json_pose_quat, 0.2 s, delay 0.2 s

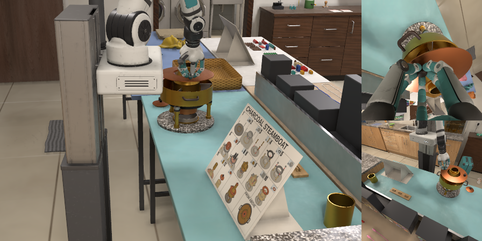R 294 433 263, -2 31 -95, -7 95 31, 18, tips 0 -14 145, 15 -3 146, 10 14 147, -11 15 147, -16 -4 146. Base. Camera 136 -1436 847, 6 92 -39, 100 -6 2
{"arm": {"position": [0.294, 0.433, 0.263], "rotation": [0.003, 0.034, -0.987, -0.157], "gripper": 0.018, "thumb": [0.000, -0.014, 0.145], "index": [0.015, -0.003, 0.146], "middle": [0.010, 0.014, 0.147], "ring": [-0.011, 0.015, 0.147], "little": [-0.016, -0.004, 0.146]}, "base": [0.000, 0.000, 0.000]}

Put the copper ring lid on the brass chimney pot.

{"arm": {"position": [0.292, 0.431, 0.242], "rotation": [-0.002, 0.026, -0.983, -0.184], "gripper": 0.021, "thumb": [0.000, 0.011, 0.127], "index": [-0.016, 0.007, 0.121], "middle": [-0.015, -0.017, 0.114], "ring": [0.014, -0.019, 0.110], "little": [0.018, 0.006, 0.119]}}
